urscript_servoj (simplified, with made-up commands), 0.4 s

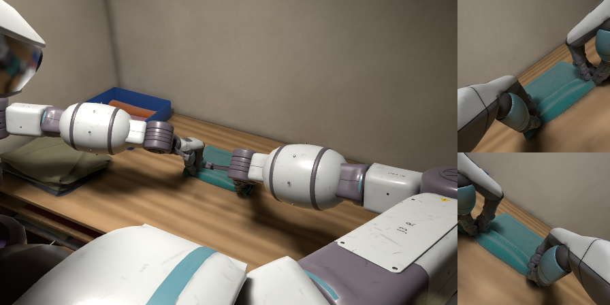R joints 106 42 -112 113 30 -59 93, 712 -82 35, 14 5 -99, 99 7 14, 0, tips 22 45 154, 30 65 155, 6 64 154. L joints 87 47 -88 112 29 -60 72, 724 99 35, 14 -5 -99, -98 15 -15, 0, tips 21 -44 155, 30 -63 155, 5 -63 154. Torso joints 517. Base. Camera 18 -248 683, 77 24 -58, 36 -93 9
right: servoj([1.8440, 0.7310, -1.9594, 1.9757, 0.5154, -1.0334, 1.6188])
right: rq_move(255)
right: set_thumb([0.022, 0.045, 0.154])
right: set_index([0.030, 0.065, 0.155])
right: set_middle([0.006, 0.064, 0.154])
left: servoj([1.5147, 0.8146, -1.5437, 1.9498, 0.5127, -1.0547, 1.2515])
left: rq_move(255)
left: set_thumb([0.021, -0.044, 0.155])
left: set_index([0.030, -0.063, 0.155])
left: set_middle([0.005, -0.063, 0.154])
set_torso([0.517])
set_base([0.000, 0.000, 0.0000])

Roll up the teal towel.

right: servoj([1.9072, 0.7034, -1.9698, 1.9140, 0.7370, -0.9993, 1.5039])
right: set_thumb([0.022, 0.061, 0.149])
right: set_index([0.029, 0.056, 0.152])
right: set_middle([0.006, 0.061, 0.152])
left: servoj([1.5725, 0.7846, -1.5406, 1.8881, 0.7038, -1.0879, 1.1512])
left: set_thumb([0.022, -0.064, 0.150])
left: set_index([0.029, -0.052, 0.151])
left: set_middle([0.006, -0.059, 0.153])
set_base([0.000, 0.000, -0.0002])
